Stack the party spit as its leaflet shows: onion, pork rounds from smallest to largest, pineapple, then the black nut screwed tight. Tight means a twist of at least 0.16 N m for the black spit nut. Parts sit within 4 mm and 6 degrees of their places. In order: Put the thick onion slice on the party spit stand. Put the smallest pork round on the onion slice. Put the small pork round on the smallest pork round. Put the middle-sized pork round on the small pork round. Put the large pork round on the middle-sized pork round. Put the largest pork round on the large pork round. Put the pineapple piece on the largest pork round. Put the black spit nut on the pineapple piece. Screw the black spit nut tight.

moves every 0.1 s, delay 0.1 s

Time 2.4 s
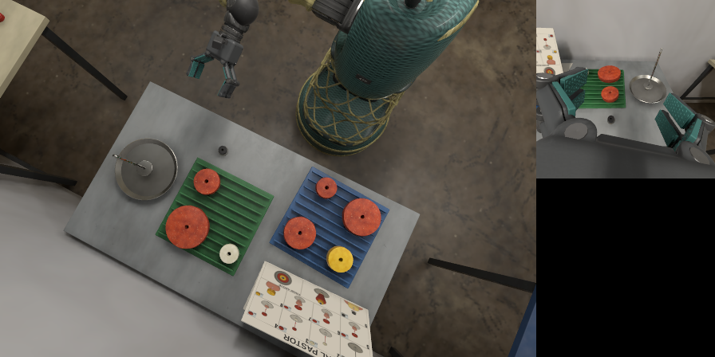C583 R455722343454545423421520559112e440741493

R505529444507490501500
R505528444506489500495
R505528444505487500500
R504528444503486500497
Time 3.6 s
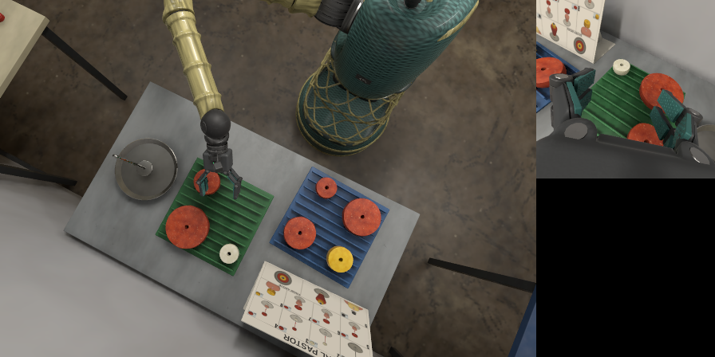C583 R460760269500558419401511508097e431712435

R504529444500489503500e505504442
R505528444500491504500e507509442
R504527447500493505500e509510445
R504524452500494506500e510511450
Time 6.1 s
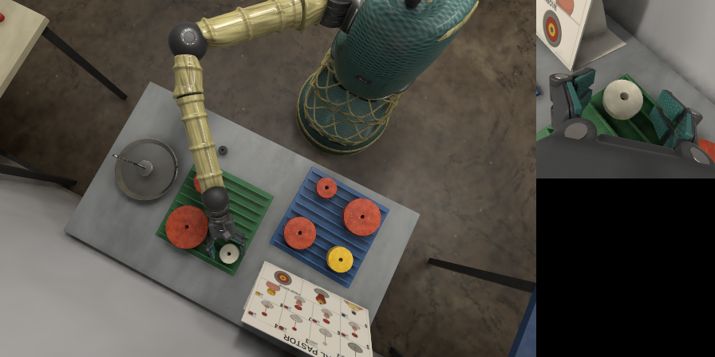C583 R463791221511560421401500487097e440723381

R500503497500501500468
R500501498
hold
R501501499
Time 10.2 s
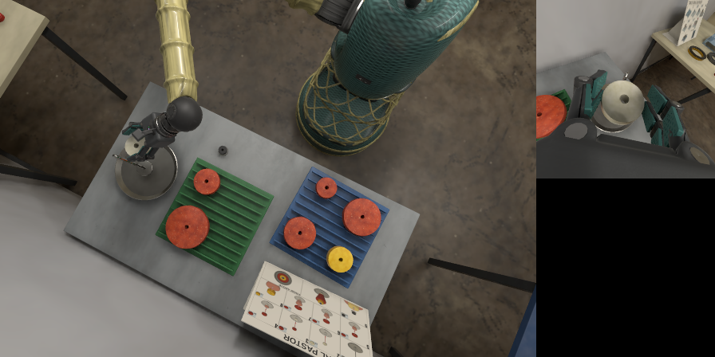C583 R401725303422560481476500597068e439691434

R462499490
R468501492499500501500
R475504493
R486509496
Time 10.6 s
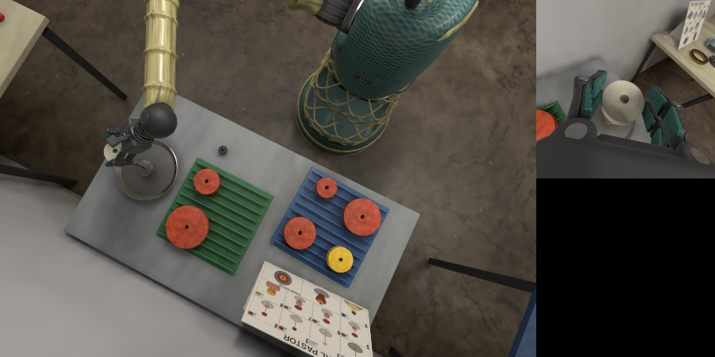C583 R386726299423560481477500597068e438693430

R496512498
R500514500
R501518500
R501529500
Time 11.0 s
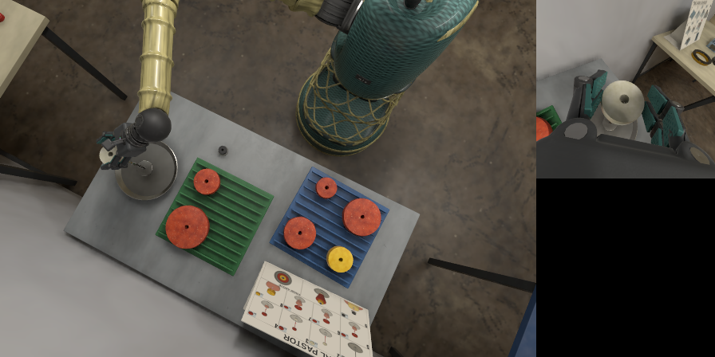C583 R382731298422560481477501597068e437696429

R501539500
R500546500
R501552500
R501553499
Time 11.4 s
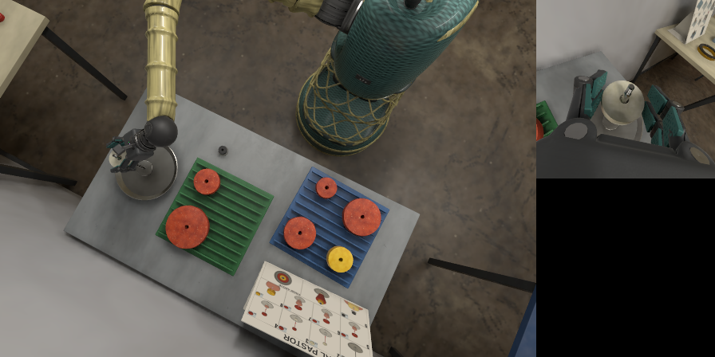C583 R381747298422560481477500597068e435701429

R501552499
R502552500
R502550500
R501542500
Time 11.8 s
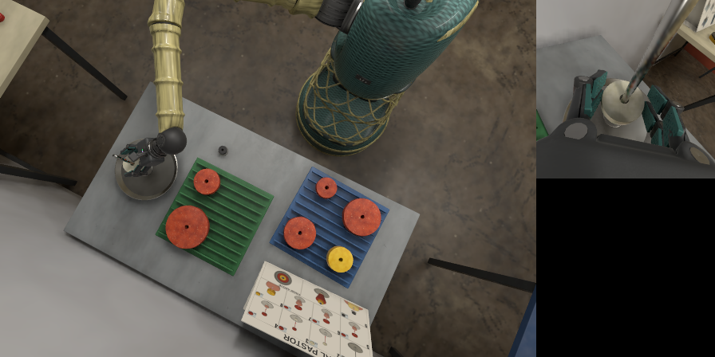C583 R382771298422560481477500597068e433708426

R501533500e496514494
R501521501e497511497
R501511501500500500524
R501505500
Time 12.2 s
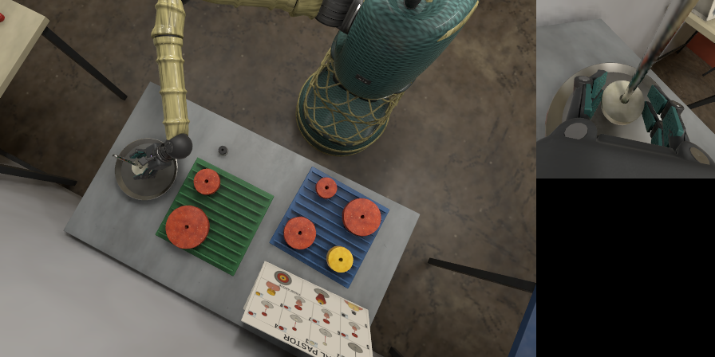C583 R381786298422560481477500597068e431714424

hold
R501500500
hold
hold
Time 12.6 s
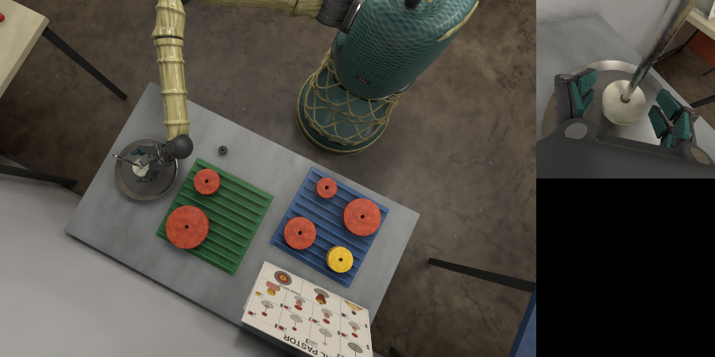C583 R382788298422560481477500597092e431715423

hold
R511491503
R524482505
R538477507501498500500
R550479507503495501500
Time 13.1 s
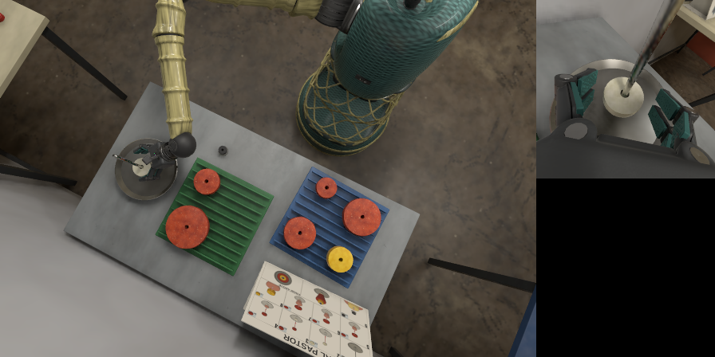C583 R386784299422560481477500597092e431713425

R556486506505490502500
R560494503507486503500
R562499500505483502500
R563501497503481500503
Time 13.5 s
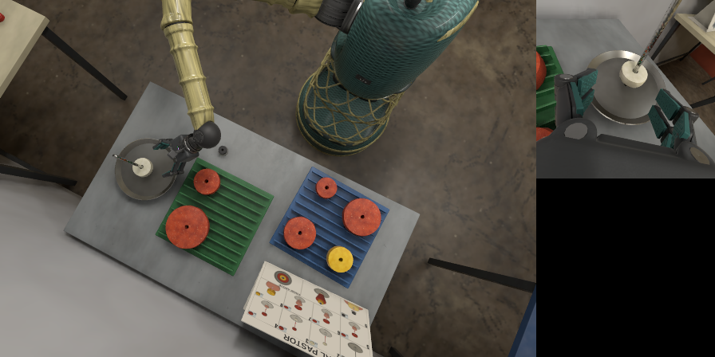C583 R410778302423559474463493593092e433708430

R562500495501480498500
R562500494500480497504
R562500493500479496500e498503509
R561499493499478495500
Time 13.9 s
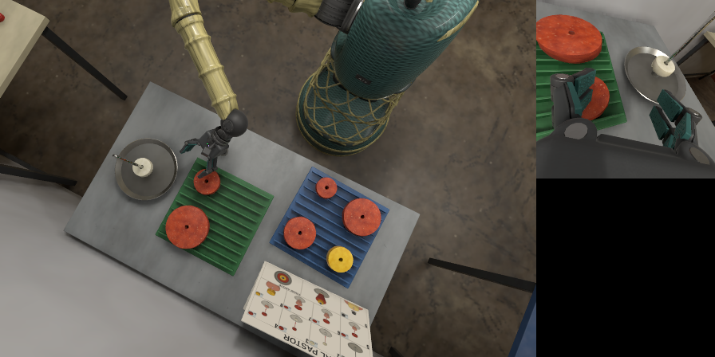C583 R437778300434560454438492578097e433706433

R561499492499478494500
R562500492499478494504
R563499492500478494500
R563499493501478494500
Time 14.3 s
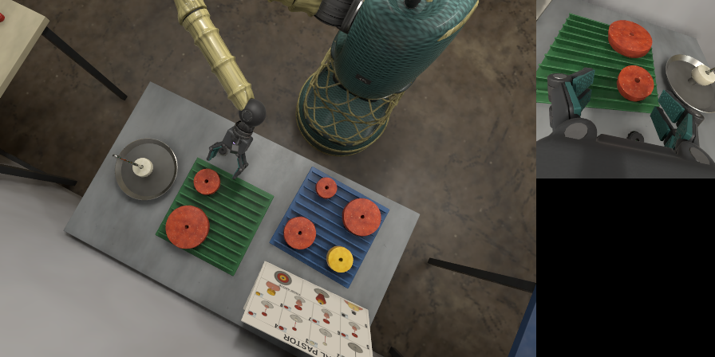C583 R463778297456564436417498555101e433707435

R562499493501478495500
R562500493500478496504
R564500493500479497500
R563501494501480498500
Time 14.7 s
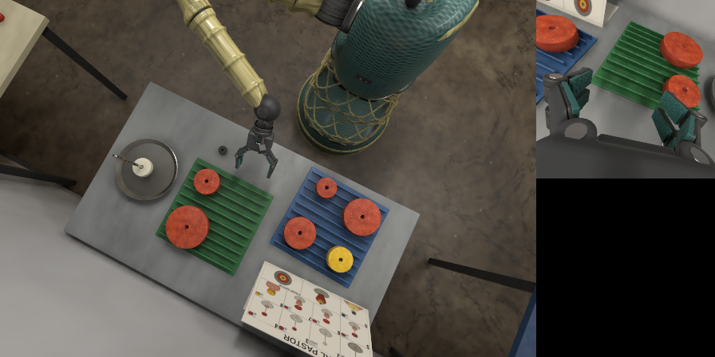C583 R490777294483566427404504526105e434704430

R564502494501480499500
R564501494500480499500e508492467
R564502495499481500500e509494463
R562503496499482501500e511493461
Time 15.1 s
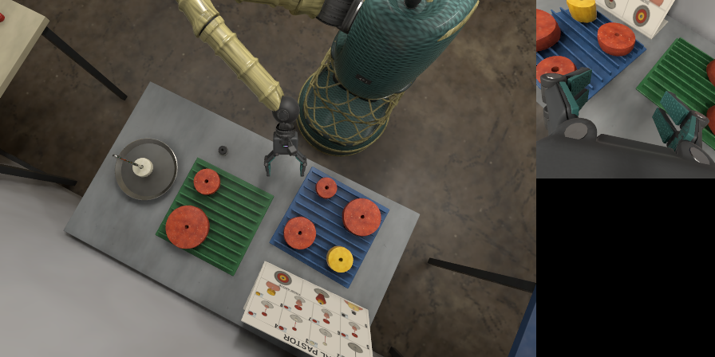C583 R517778291505567426400505498105e437698417

R560503496498483502500
R554502496498485502500
R543502497498488501500
R529502498498492500500
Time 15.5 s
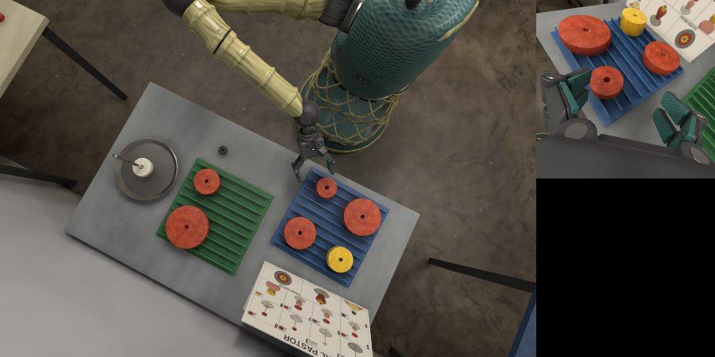C583 R543779289520566428403501474105e443695399

R515501500499496500500
hold
hold
hold
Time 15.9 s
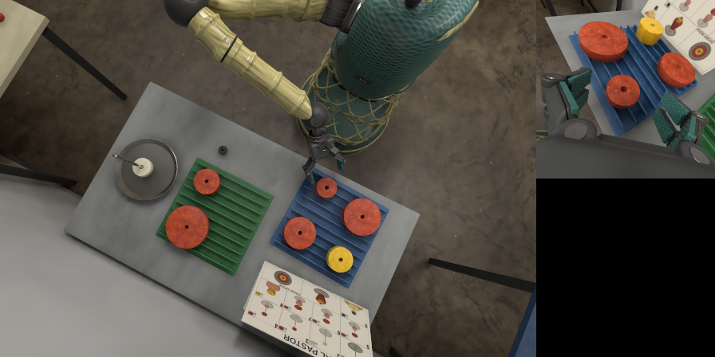C583 R550779289525565428405500468105e445695393

hold
hold
R503511491500499500500
R505522483
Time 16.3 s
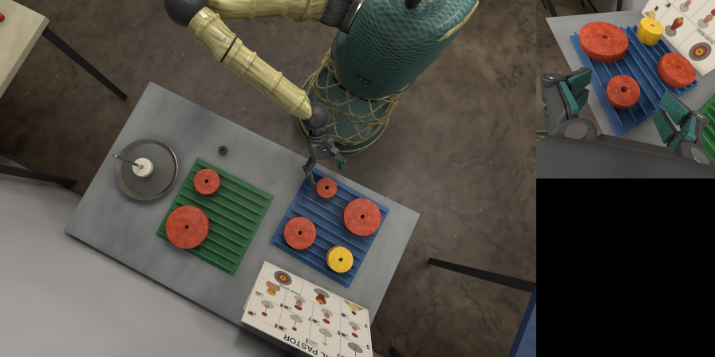C583 R551780289525565428406500467105e445695394

R505527480
R505523483
R505517487
R504513491
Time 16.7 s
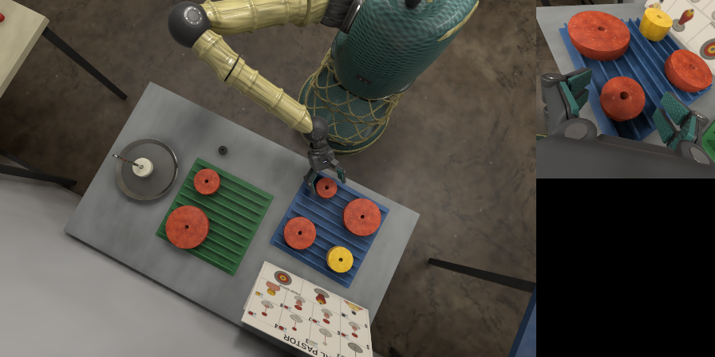C583 R553790281526565429406500466105e446703383

R502508494
R501505497500500499468
hold
R501501499500500500500
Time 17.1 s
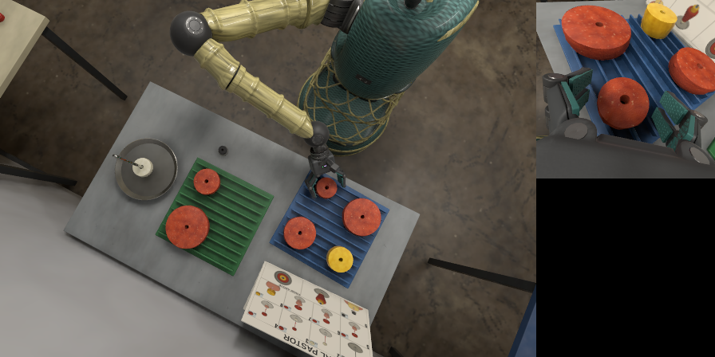C583 R554794278526565429406501467096e446707379

hold
hold
R500501500
hold
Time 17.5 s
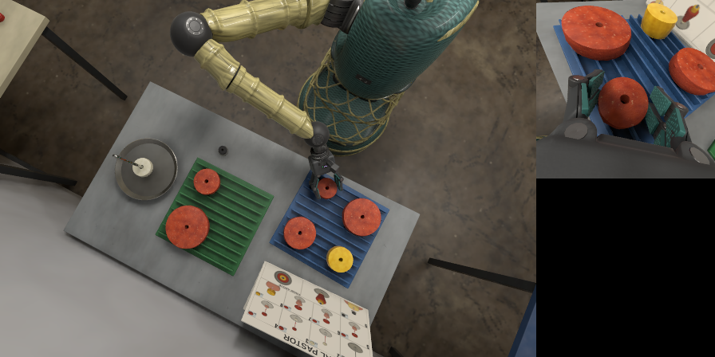C583 R554794278526565429406501467076e446707379

R500501500500500500496
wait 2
R499488500
R496474501500501501500
R486462503500505501500
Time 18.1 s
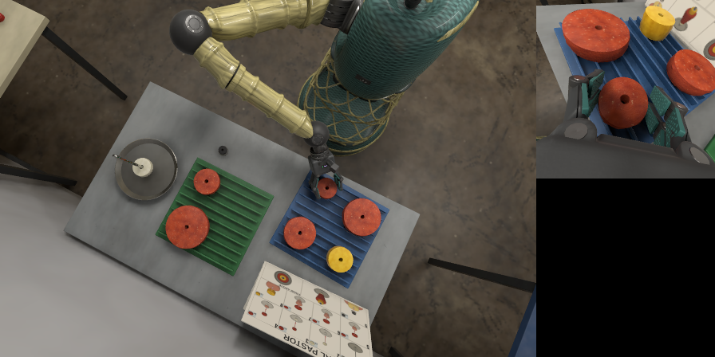C583 R553790278526565428406501467075e446706379

R473460505500509500500
R457465506500514500500
R447474508500517500500
R443477508500518500500
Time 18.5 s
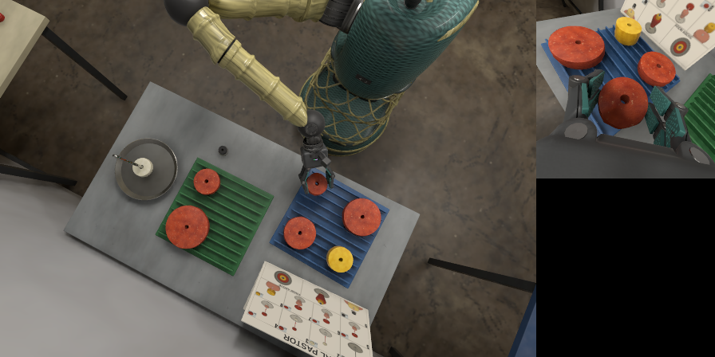C583 R539775281514565425402501482075e446693393

R442478509500519500500
R442478509500520501500
R442479509500520501500
R442479509501519500500e495500533
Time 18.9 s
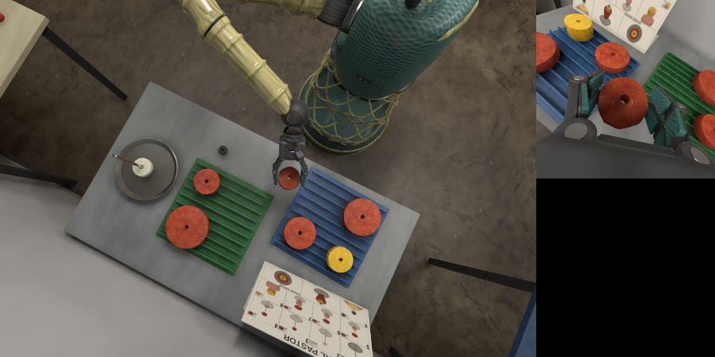C583 R514765285493565424400501510075e442691412

R442478509501519500500
R442479509500520501500
R442478509500520501500
R443478509500519501500
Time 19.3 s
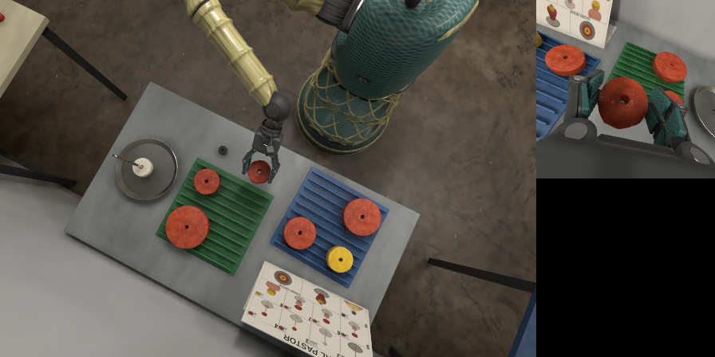C583 R488757289472565429407501537075e440691426

R441478509500520500500
R441478509500520500500
R442479509501520501500
R442478510501520501500e500500509
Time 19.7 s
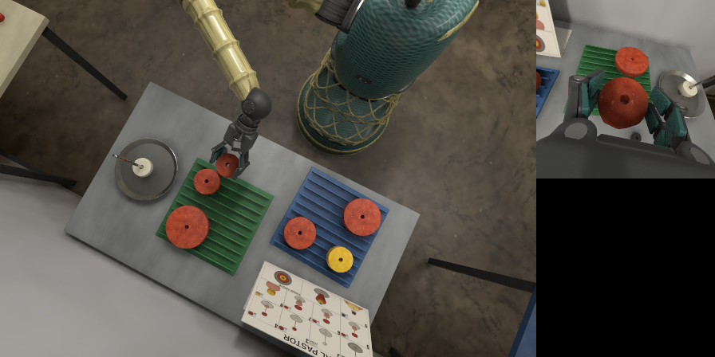C583 R463747293454565440421502561075e440691435

R442478510500520501500e500500507
R442478510500519501500
R443478509500519501500
R443478509500519501500
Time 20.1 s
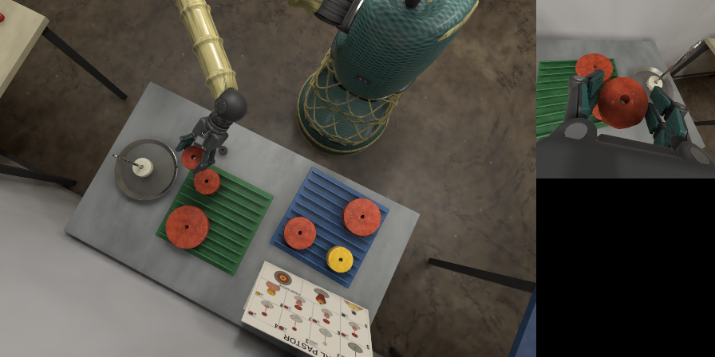C583 R438738298439566455441501581075e440690439

R443478510500520501500
R446479510500519501500
R451480509500517501500
R462484506500513501500
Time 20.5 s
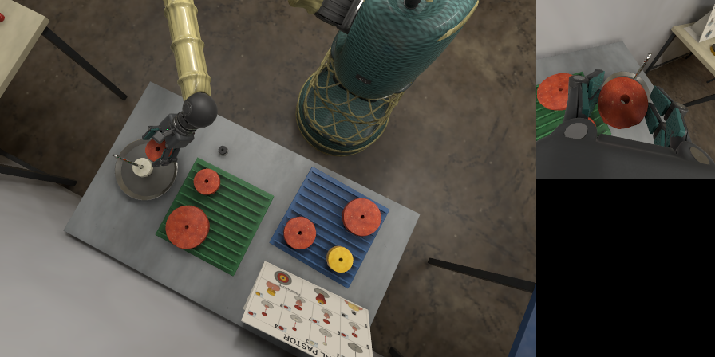C583 R414729302430566474466501594076e441688437

R475489504500508501500
R488494502501505501500
R497498501
R501499500500500501500
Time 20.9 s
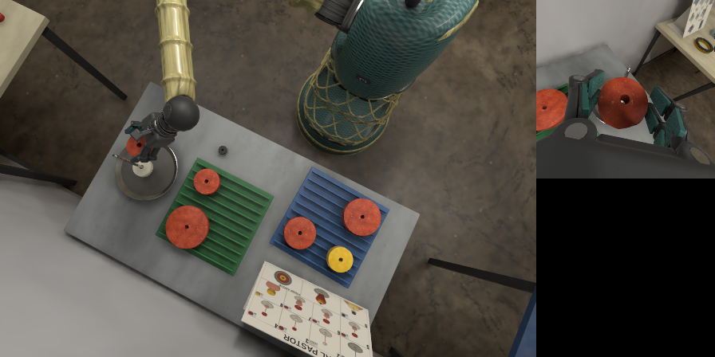C583 R404726303427566482476500597075e442686435

hold
R498499500
R487499496
R474499493
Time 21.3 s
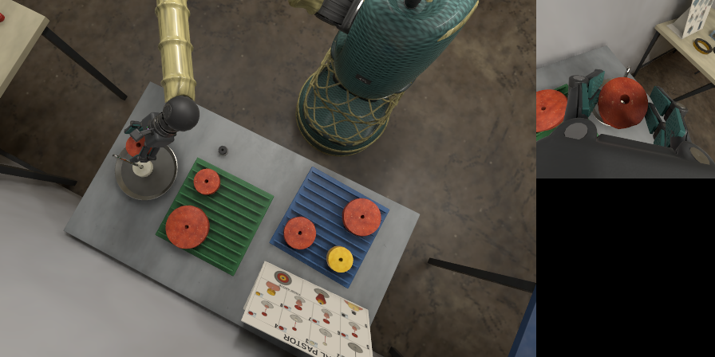C583 R403726303427565482476501597075e442686435

R464499491
R459499491
R463500492
R472504493
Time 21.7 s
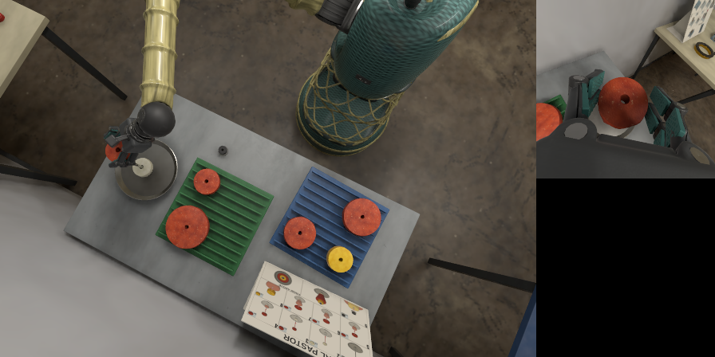C583 R387726300427566482477500597075e441688431

R485509496
R495513498
R501517500500501501500
R502521500e495510500
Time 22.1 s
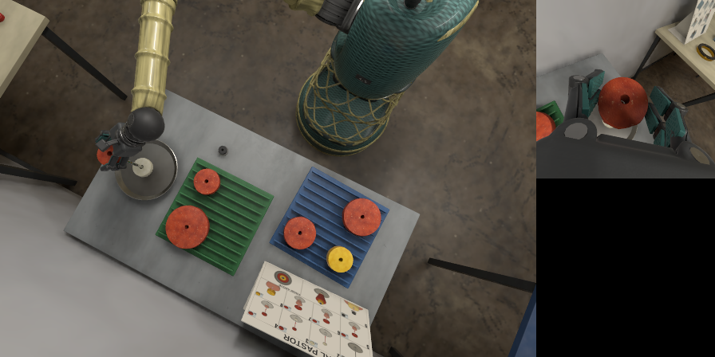C583 R381731298426565482476500597075e440690428

R501533500
R500545500
R501553500
R502555500
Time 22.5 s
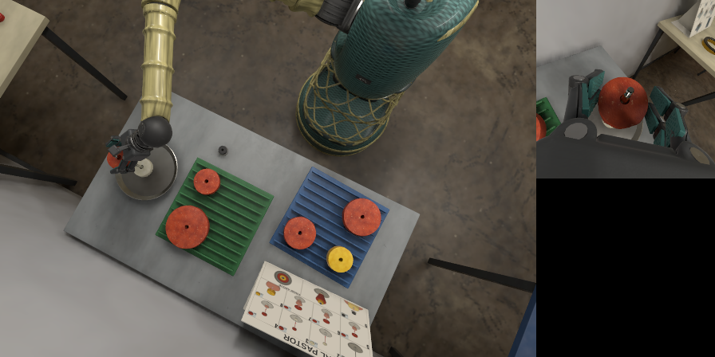C583 R381747298426565483477500597075e437695428

R501554500
R501553500
R501546500
R501535500
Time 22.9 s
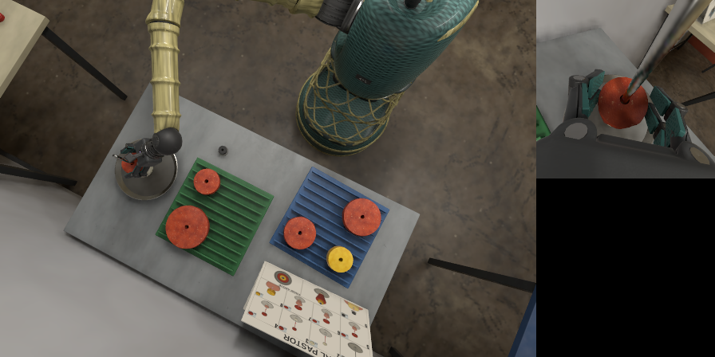C583 R381772298426565483477500597075e434703425

R502522500
R502513500500499500525
R501505500
hold
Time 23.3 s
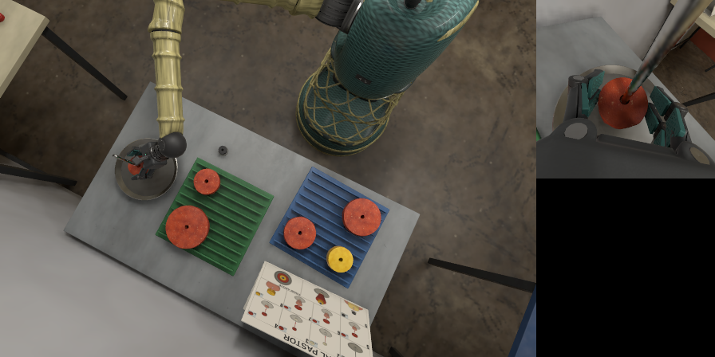C583 R381781298426565482477500597081e433707423

hold
hold
hold
R509494502500500500503
R517487504500500500509
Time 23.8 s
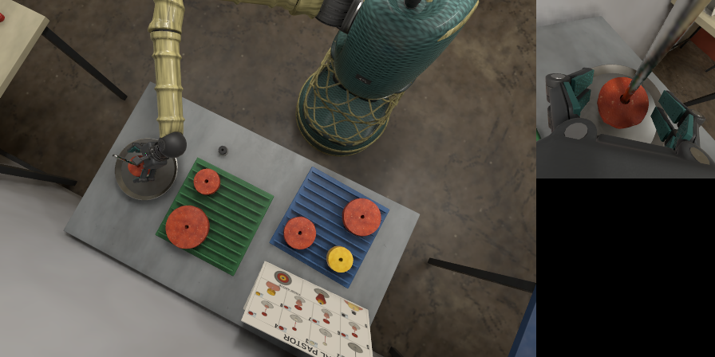C583 R381781298426565482477500597101e433707423

R524481506
R526479507500501500503
R522483505
R516488503500500500500
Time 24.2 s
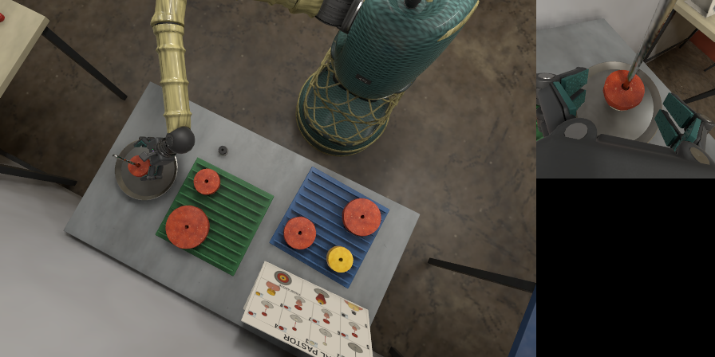C583 R390774301426565482477500597112e434704427

R508494501
R502497501
hold
hold
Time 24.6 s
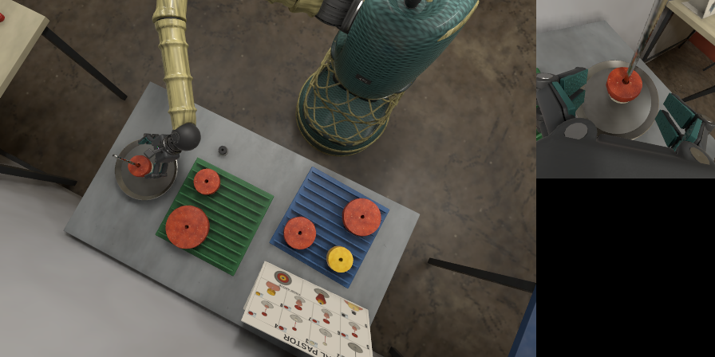C583 R394771302426565482477501597112e435702428

R502500500
R507502498500498500500e499504500
R519507493501493500500e497508502
R537512488501486499500e495513504
R554515484501481499500e494516506
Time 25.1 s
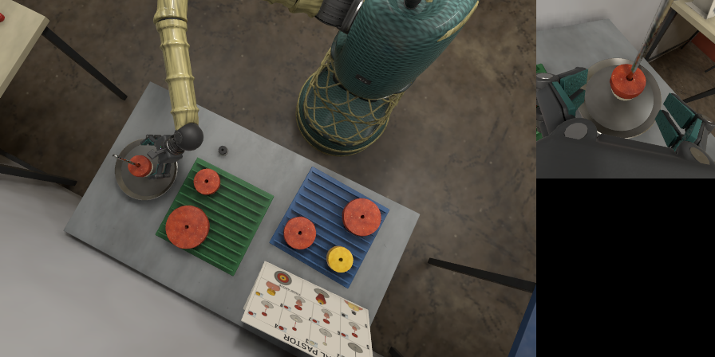C583 R398773300427565479472500596112e434704429

R567516485500477500500e493520508
R573514487499474501500e493522510
R572509492499475501500e493521511
R564505496498478500500e494520512
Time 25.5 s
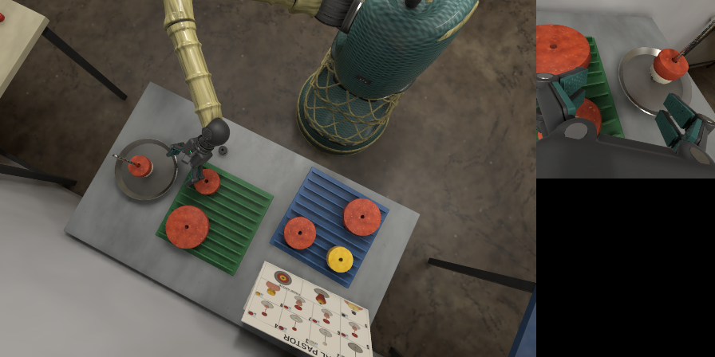C583 R425779294437565457443499582112e431711432

R549502499498483500500e496515510
R529500500498490500500e498509506
R512500500499496500500
R503500499
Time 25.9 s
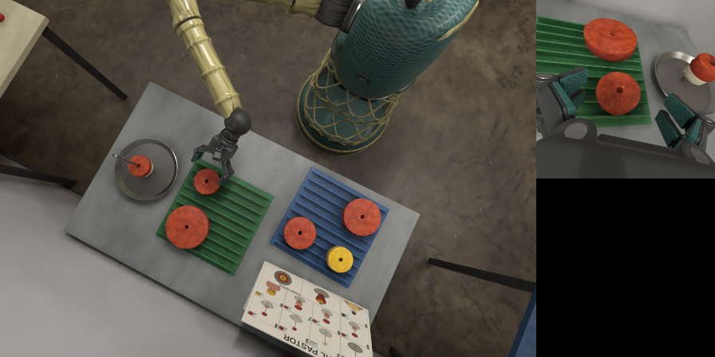C583 R446780293449563442425500566112e429717435

hold
hold
R495510493
R489521486
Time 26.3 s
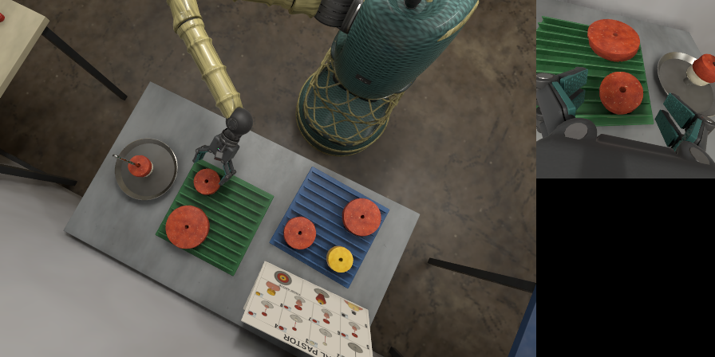C583 R447781293450563441424500565112e429718435

R487526483
R489524485500499500500
R492518489
R494512492
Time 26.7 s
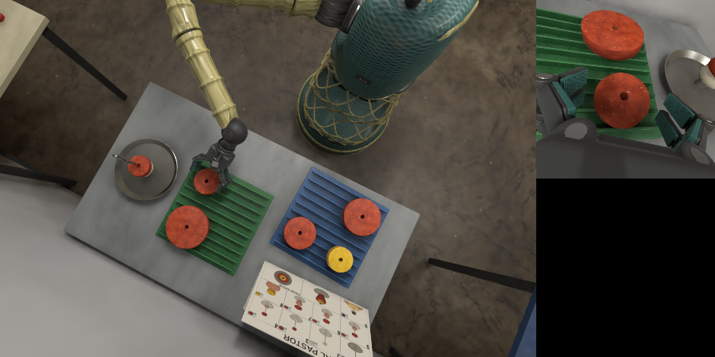C583 R442791286450564441424500565112e429720428

R497508495
R498505498500500500478
R499502499
hold
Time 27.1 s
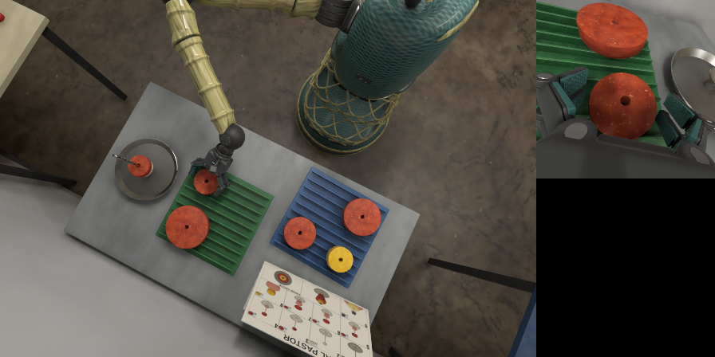C583 R440795284450564441424500565111e429722426

hold
hold
R500501500
hold
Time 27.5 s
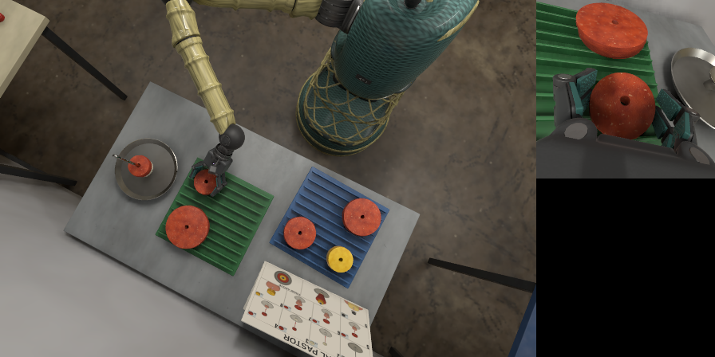C583 R440795284450563441424500565094e429722426

R500501500500500500496
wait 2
R500486500
R498470501500501500500
R493454505500503500500
R487447510500505500500
